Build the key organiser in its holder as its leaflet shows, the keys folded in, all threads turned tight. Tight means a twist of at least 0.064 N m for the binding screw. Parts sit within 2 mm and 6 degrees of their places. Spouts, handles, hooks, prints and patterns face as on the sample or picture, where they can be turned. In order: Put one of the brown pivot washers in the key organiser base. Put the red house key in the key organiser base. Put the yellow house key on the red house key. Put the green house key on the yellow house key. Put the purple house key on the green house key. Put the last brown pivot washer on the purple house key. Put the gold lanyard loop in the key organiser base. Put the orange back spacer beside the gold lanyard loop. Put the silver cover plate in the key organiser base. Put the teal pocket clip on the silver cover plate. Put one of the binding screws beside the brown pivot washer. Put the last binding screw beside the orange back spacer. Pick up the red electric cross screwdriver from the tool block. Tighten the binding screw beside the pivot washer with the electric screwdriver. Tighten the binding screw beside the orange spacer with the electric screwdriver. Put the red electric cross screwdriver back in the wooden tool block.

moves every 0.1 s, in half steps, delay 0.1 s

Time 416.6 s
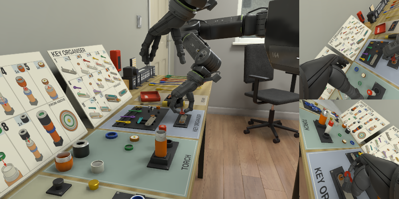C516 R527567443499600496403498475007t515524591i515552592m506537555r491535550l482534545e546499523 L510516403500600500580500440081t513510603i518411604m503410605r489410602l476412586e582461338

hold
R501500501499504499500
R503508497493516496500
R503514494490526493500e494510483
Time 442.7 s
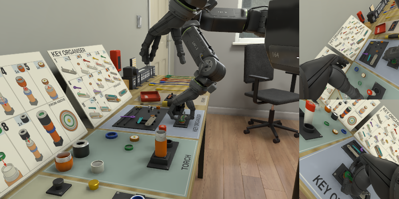C516 R527573442500600499401501513013t514521591i514558592m506537562r492534555l482534548e541486501 L510516403500600500580500440081t513510603i518411604m503410605r489410602l476412586e582461338

R501496501t500499500
R501486501
R501474501500498500500
R490464504500488500500
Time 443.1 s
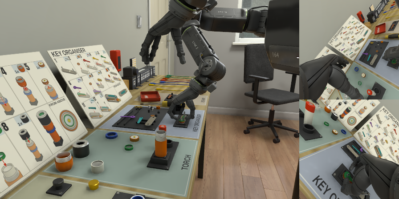C516 R527572442500600499401500513014t514521591i514558592m506537562r492534555l482533550e541485501 L510516403500600500580500440081t513510603i518411604m503410605r489410602l476412586e582461338

R477464508500474500500
R456472513500452500500
R442484518500434500500e518492578
R431492521499422501500e522518591
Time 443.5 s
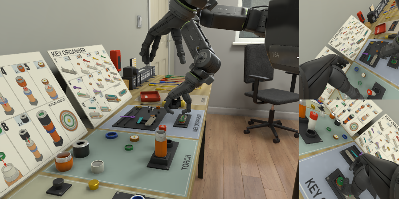C516 R523567443501600499400501497014t514520591i514558592m506537562r492534555l482533550e542481506 L510516403500600500580500440081t513510603i518411604m503410605r489410602l476412586e582461338

R425496524499418501500e525534596
R422498524499416501500e524528578
R422498524499416501500e520520557
R426498522499420501500e511514531
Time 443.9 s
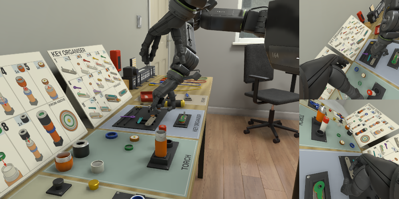C516 R511567447502600500412502453014t514520591i514558592m506537562r492534555l482533550e546484520 L510516403500600500580500440081t513510603i518411604m503410605r489410602l476412586e583461338

R431498521497424503500e503504508
R433496518497430503500e497514497
R433494515497434506500e499548504
R436494515497436506500
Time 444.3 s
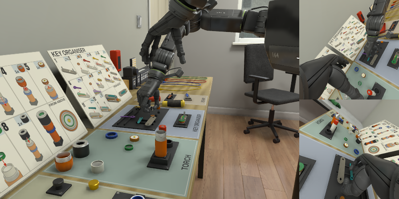C516 R499567450502600501439502421014t514520591i514558592m506537562r492534555l482533550e547485523 L510516403500600500580500440081t513510603i518411604m503410605r489410602l476412586e583461338

R439498518497434503500
R441500520499432501500
R452502514497438500500
R463504508497450500500
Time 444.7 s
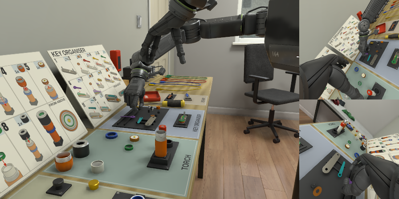C516 R488567453501600501471501404014t514520591i514558592m506537562r492534555l482533550e546498522 L510516403500600500580500440081t513510603i518411604m503410605r489410602l476412586e582460338

R479510504499468501500
R489514503
R497512503
hold
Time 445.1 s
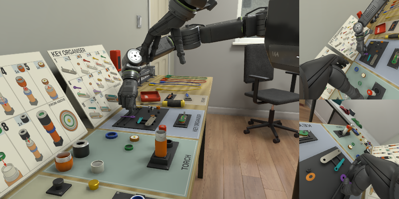C516 R484569453501600500489500401014t514520591i514558592m506537562r492534555l482533550e544505515 L510516403500600500580500440081t513510603i518411604m503410605r489410602l476412586e582460338

hold
hold
R503508500
R504516499
R506522500500502500500
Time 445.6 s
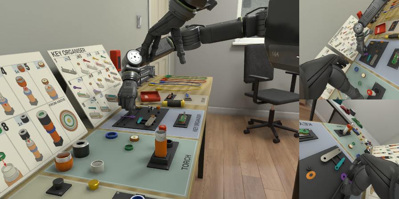C516 R484570454500600500489500401014t514520591i514558592m506537562r492534555l482533550e545506515 L510516403500600500580500440081t513510603i518411604m503410605r489410602l476412586e582460338

R504522501
R504516501
R503512500
hold
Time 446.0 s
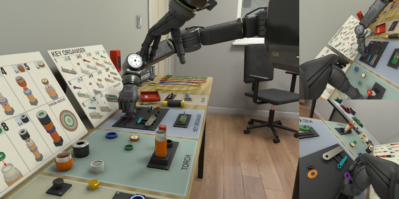C516 R484573454500600500488500401014t514520591i514558592m506537562r492534555l482533550e545507514 L510516403500600500580500440081t513510603i518411604m503410605r489410602l476412586e582460338

R501504501
hold
hold
R503498500
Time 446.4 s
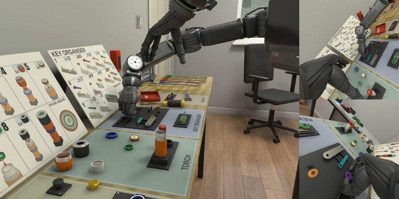C516 R484574454500600500488500401014t514520591i514558592m506537562r492534555l482533550e545508514 L510516403500600500580500440081t513510603i518411604m503410605r489410602l476412586e582460338

hold
Rt500505500i501494500
hold
Ri501494500
Rt500503500i501494500
Rt500498499i500498499
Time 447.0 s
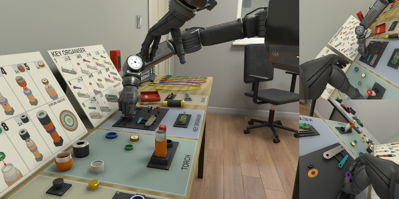C516 R484574454500600500488500401008t514524591i515553592m506537562r492534555l482533550e545508514 L510516403500600500580500440081t513510603i518411604m503410605r489410602l476412586e582460338

Rt500501498i500496497m500500498r500500498l500500499
Rm500500497l500500498
Rt501505499i501497499r500500497
Rt500504499m500500497l500500498
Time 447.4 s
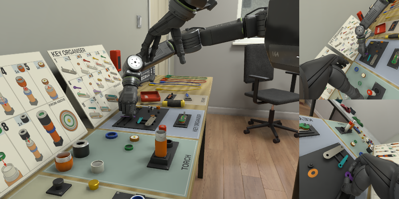C516 R484574454500600500488500401008t514523590i515551592m506537561r492534554l482533549e545508514 L510516403500600500580500440081t513510603i518411604m503410605r489410602l476412586e582460338

Ri501496499m500500497r500500498l500500498
Rr500500498
hold
R503498500m500500499r500501499l500501498
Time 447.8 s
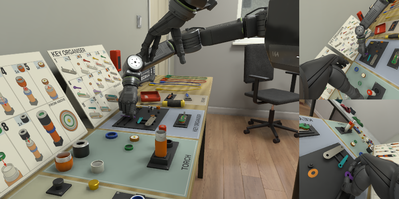C516 R484574454500600500488500401008t515524591i515551592m506537557r492533551l482533547e545508514 L510516403500600500580500440081t513510603i518411604m503410605r489410602l476412586e582460338

R503492500
R503482500
R506468500499504501500i500495498r499501499e500478514
R513456499499510501500e500466525
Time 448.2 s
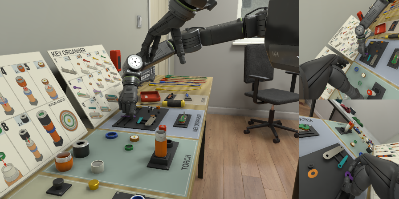C516 R484573454500600500488500401008t514524591i515552593m506537556r492534550l482534545e545507515 L510516403500600500580500440081t513510603i518411604m503410605r489410602l476412586e582460338

R528458494500530500500
R547468490500550500500
R562482486499564499500
R571492483496570499500
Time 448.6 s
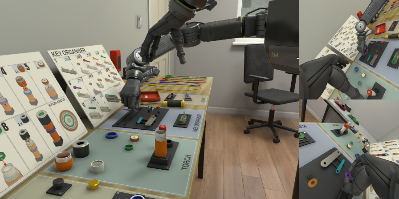C516 R488567453499600501470501405008t515524591i515551593m506537556r491535550l482534545e546497523 L510516403500600500580500440081t513510603i518411604m503410605r489410602l476412586e583461338

R574496483496570496500e506420511
R574500483496568496500e507458513
R572500482496568496500e510504521
R569500482496572499500e508536523
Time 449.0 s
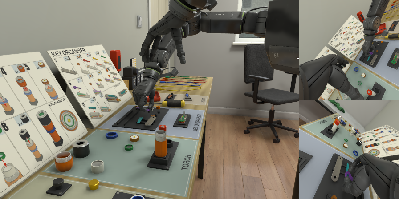C516 R498567451501600500440501420008t515524591i515551593m506537556r491535550l482534545e547488525 L510516403500600500580500440081t513510603i518411604m503410605r489410602l476412586e583461338

R567498482496576501500e503542508 Le497500503
R564496482497576503500
R565496480497576503500
R567496482499576501500e482526459
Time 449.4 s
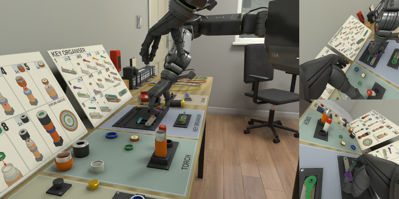C516 R510567448501600498413500450008t515524591i515551593m506537556r491535550l482534545e548493528 L510516403500600500580500440081t513510603i518411604m503410605r489410602l476412586e583461338

R568498483497574500500e477516446
R568498483499572499500e472496432
R559500486499560499500e473484428
R545500489500548500500e475468429
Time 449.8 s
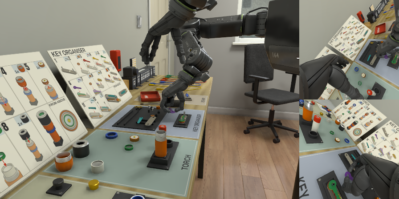C516 R520567445500600496401499489008t515524591i515551593m506537556r491535550l482534545e545497521 L510516403500600500580500440081t513510603i518411604m503410605r489410602l476412586e583461338

R533500493501534499500e482456439
R521500496501524499500e487456445
R514500500501514499500e493468462
R508500500
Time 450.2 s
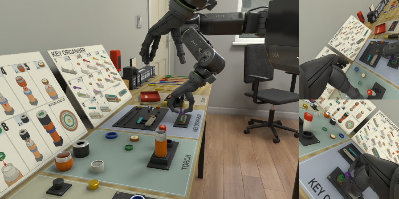C516 R527567443499600496401500512008t515524591i515551593m506537556r491535550l482534545e542491510 L510516403500600500580500440081t513510603i518411604m503410605r489410602l476412586e582461338

hold
hold
hold
hold
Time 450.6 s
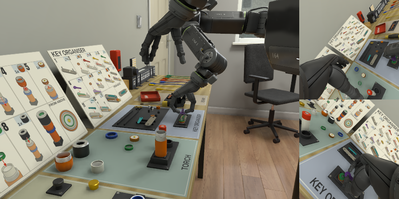C516 R527567443499600497401500515008t515524591i515551593m506537556r491535550l482534545e542489508 L510516403500600500580500440081t513510603i518411604m503410605r489410602l476412586e583461338

hold
hold
R500500500
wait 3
R500506497499510504500e496492479
R500512494496516507500e494486460
R500516494496516507500e494482455
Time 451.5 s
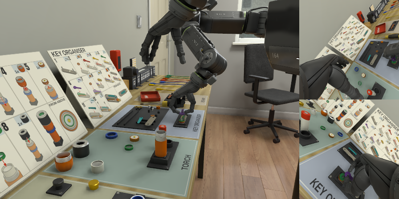C516 R527568443498600496402499519008t515524591i515551593m506537556r491535550l482534545e541488505 L510516403500600500580500440081t513510603i518411604m503410605r489410602l476412586e583461338

R500516494499510504500e496486465
R501514499e497488477
R501510501e499486482
R501508501e500486480
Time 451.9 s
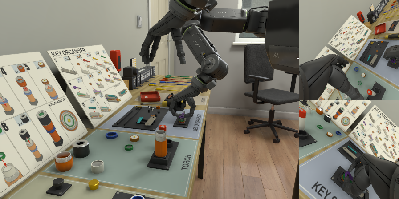C516 R527571442496600495403497523008t515524591i515551593m506537556r491535550l482534545e541486501 L510516403500600500580500440081t513510603i518411604m503410605r489410602l476412586e583461338

R500506503e500486486
R501506501e500486486
R501506501e500486486
R501506501
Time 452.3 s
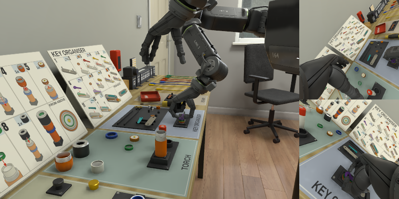C516 R527572442496600495403497523008t515524591i515551593m506537556r491535550l482534545e541483498 L510516403500600500580500440081t513510603i518411604m503410605r489410602l476412586e583461338

R501506501
hold
hold
hold
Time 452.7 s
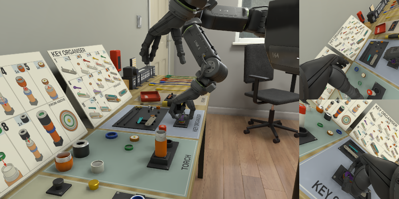C516 R527573442496600496403497523008t515524591i515551593m506537556r491535550l482534545e541483497 L510516403500600500580500440081t513510603i518411604m503410605r489410602l476412586e583461338

hold
Rt500502499i501497498
Rt500501500i500499500
Rt500499500i500501500
Rt500498500i500502500
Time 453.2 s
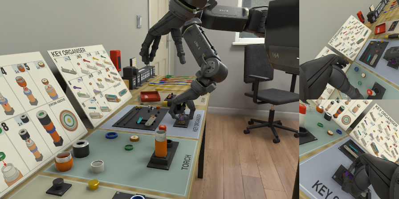C516 R527573442496600496403497523008t515524591i515551593m506537556r491535550l482534545e541483497 L510516403500600500580500440081t513510603i518411604m503410605r489410602l476412586e583461338

Rt500497500i500503500
Rt499496500i499506500m500500503r500500502l500499502
Rt500499499i499505499m500500504r500498503
Rm500500505l500499503
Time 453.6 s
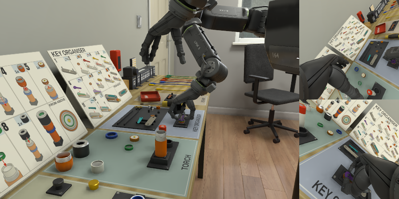C516 R527573442496600496403497523013t514520591i514556593m506537558r491535551l482534546e541483497 L510516403500600500580500440081t513510603i518411604m503410605r489410602l476412586e583461338

Rt500501500i500501499r500499503l501499502
Rl501499502
Rl501500501
Rm500500501r500500501l500500501
Rr500500501l500500501
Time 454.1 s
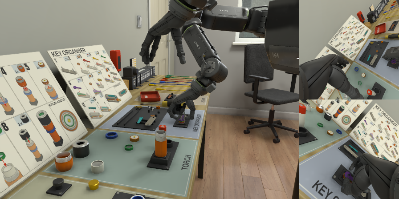C516 R527573442496600496403497523014t514521591i514558591m506537562r491533555l482532549e541483497 L510516403500600500580500440081t513510603i518411604m503410605r489410602l476412586e583461338

Rl500500501
hold
R501490501
R501478501
R494468508500492500500
R482464518500480500500
R460472534503460500500
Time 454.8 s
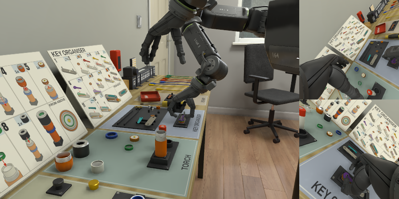C516 R526570442496600496403497522014t514521591i514558591m506537562r491533555l482533550e541481498 L510516403500600500580500440081t513510603i518411604m503410605r489410602l476412586e583461338

R440482551504442499500e521488603
R426492562504428499500e531514633
R418496571504422499500e539532642
R416500572504420499500e542536625
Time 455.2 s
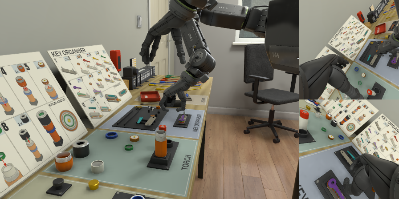C516 R517567450499600497401499490014t514521591i514558591m506537562r491533555l482533550e545480518 L510516403500600500580500440081t513510603i518411604m503410605r489410602l476412586e583461338

R419500569506424500500e539524596
R435506556504438501500e528522562
R455514539501456501500e517524537
R474520523e507528518
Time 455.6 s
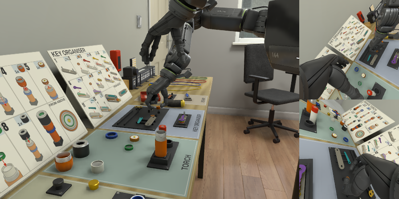C516 R504568460500600500413500451014t514521591i514558591m506537562r491533555l482533550e550484531 L510516403500600500580500440081t513510603i518411604m503410605r489410602l476412586e583461338

R489522511500488500500e503536511
R497518503e501526507
Re500518503
hold
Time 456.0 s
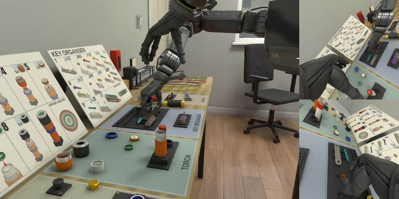C516 R502571462501600500417500445014t514521591i514558591m506537562r491533555l482533550e551488532 L510516403500600500580500440081t513510603i518411604m503410605r489410602l476412586e583461338

hold
hold
R503506500t500501500i500499500
R503516500t501504499i501496499m500500499r500501500
R503522500t500501500i500499500m499500500e500528503
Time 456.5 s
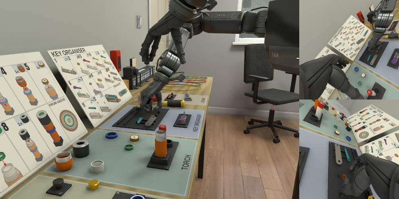C516 R502572462500600500417500445013t514521591i514557591m506537562r491533555l482533550e551489532 L510516403500600500580500440081t513510603i518411604m503410605r489410602l476412586e583461338

R503522500t500505498i500496498m500500499e500530503
R501518501t500499500i500501501m500500501
R503514500
R503508500
